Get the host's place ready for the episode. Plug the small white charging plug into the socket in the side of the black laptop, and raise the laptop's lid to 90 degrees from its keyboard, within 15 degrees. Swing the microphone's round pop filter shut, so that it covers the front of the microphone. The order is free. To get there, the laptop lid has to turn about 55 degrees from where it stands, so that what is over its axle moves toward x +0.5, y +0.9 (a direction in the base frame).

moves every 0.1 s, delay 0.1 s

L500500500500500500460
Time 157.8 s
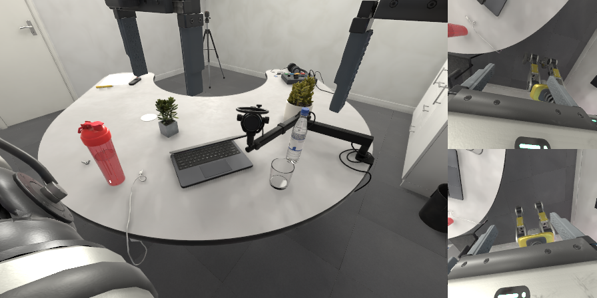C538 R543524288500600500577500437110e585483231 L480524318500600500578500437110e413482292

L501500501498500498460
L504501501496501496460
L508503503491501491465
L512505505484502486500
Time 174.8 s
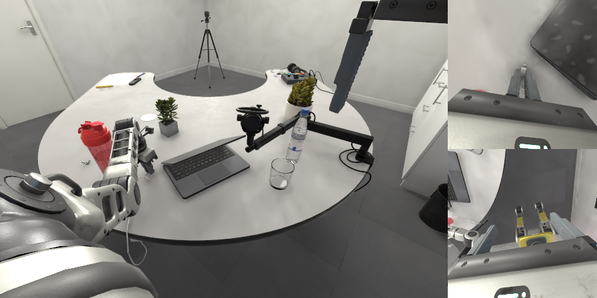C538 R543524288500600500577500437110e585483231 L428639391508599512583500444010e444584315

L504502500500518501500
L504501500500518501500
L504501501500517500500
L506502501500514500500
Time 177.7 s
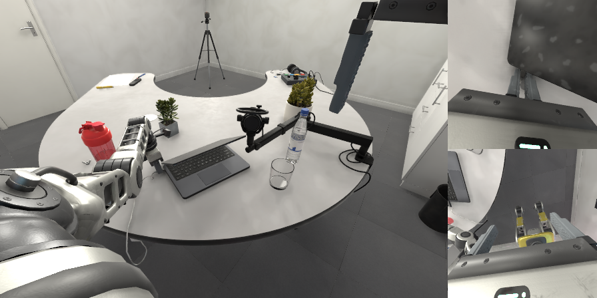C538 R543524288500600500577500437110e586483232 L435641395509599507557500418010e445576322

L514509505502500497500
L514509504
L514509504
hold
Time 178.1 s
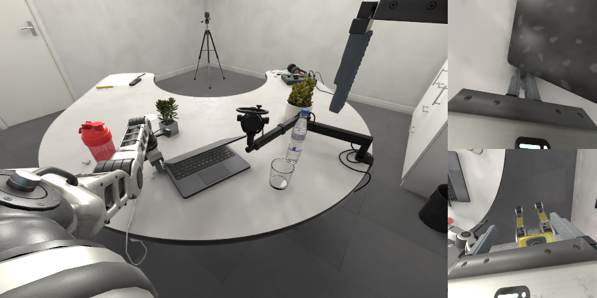C538 R543524288500600500577500437110e586483232 L436641395510599508557501418010e446577322

L514509504501501497500
hold
hold
L513509503
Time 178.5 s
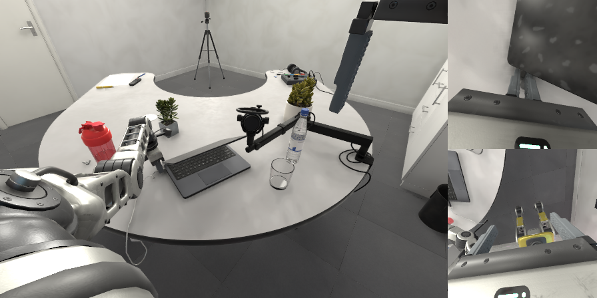C538 R543524288500600500577500437110e586483232 L436641396510599508557501418010e446577322

hold
L512510502500501498500
L512510502500502498500
L512511501
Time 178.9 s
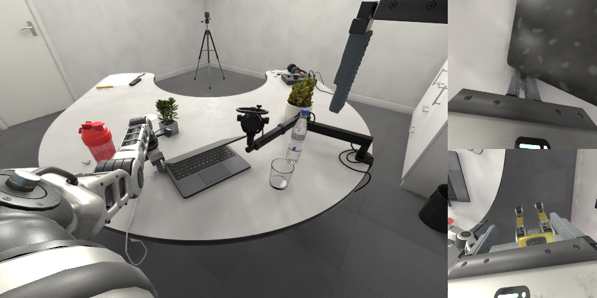C538 R543524288500600500577500437110e585483232 L436641396510599508557501418010e446577322

L513511502
hold
L514512502
hold
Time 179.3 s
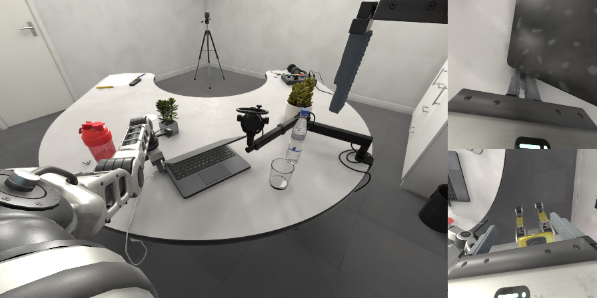C538 R543524288500600500577500437110e586483232 L436641396510599508556502417010e446576322

hold
L508506501500500499500
L502502500500500500515
L501501500
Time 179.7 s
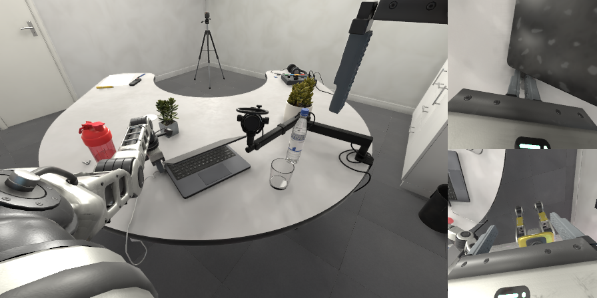C538 R543524288500600500577500437110e586483232 L436641396509599508556502417010e446577321

L500500500
hold
L499499500
L498495498
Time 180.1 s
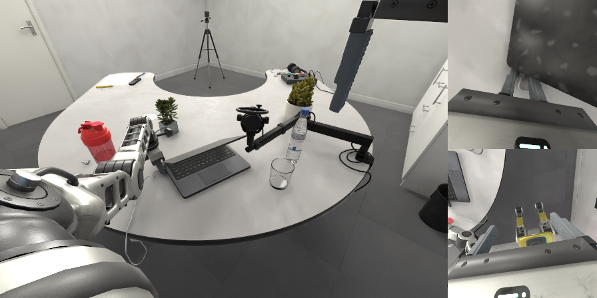C538 R543524288500600500577500437110e585483231 L436641395509599508556502417025e446577321

L496490496501500500500
L498488493505502500500e502520483
L501489489509504500500
L504492485513505501500
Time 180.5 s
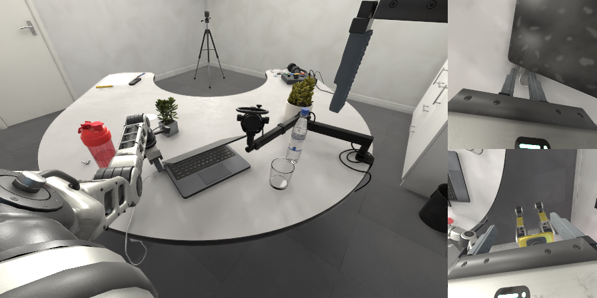C538 R543524288500600500577500437110e585483231 L436637393510599513554506416025e446585314

L505494484516506501500
L506495484516506501500
L507494484516506501500
L507494484517507501500
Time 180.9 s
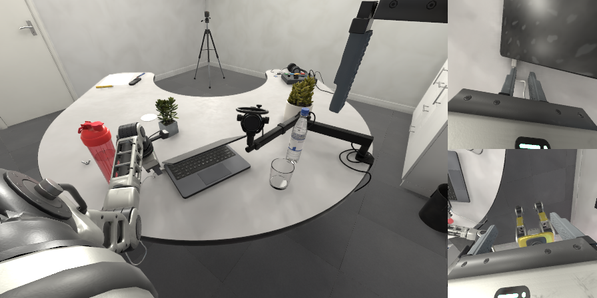C538 R543524288500600500577500437110e585483231 L438634387510593535547526416025e447598296

L507493484517507501500
L507494484516507501500
L507495486516506500496
L506498492517506500500
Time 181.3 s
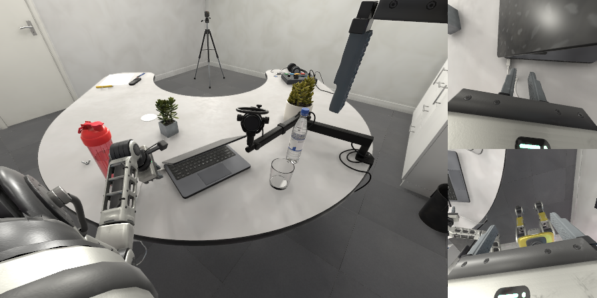C538 R543524288500600500577500437110e585483231 L441631380513582555538548421023e448604279

L505501498517507501496
L506503502517507501500
L506504504516506501496e502503482
L505504504516506501500e500502484
